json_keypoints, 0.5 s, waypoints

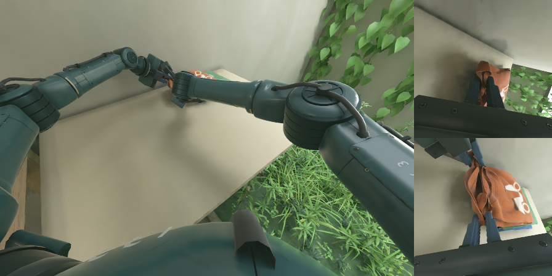R 641 212 69, 79 28 -55, 61 -46 64, 12. L 737 327 71, 72 -30 -62, 50 -40 77, 14. Base. Head 12 45. Camera 109 17 380, 69 15 -71, 21 -98 0
{"right": {"points": [546.3, 178.9, 134.6, 630.8, 219.7, 58.2, 650.6, 204.8, 78.8]}, "left": {"points": [650.3, 363.3, 145.2, 745.4, 320.2, 83.6, 728.5, 333.6, 57.5]}, "base": [0.0, 0.0, 0.000], "head": [0.209, 0.784]}

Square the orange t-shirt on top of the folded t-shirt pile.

{"right": {"points": [541.1, 182.6, 134.9, 618.2, 228.8, 50.4, 653.2, 202.0, 87.1]}, "left": {"points": [646.4, 367.4, 145.3, 747.4, 319.5, 93.0, 718.6, 342.5, 48.3]}, "base": [0.0, -0.1, 0.000]}
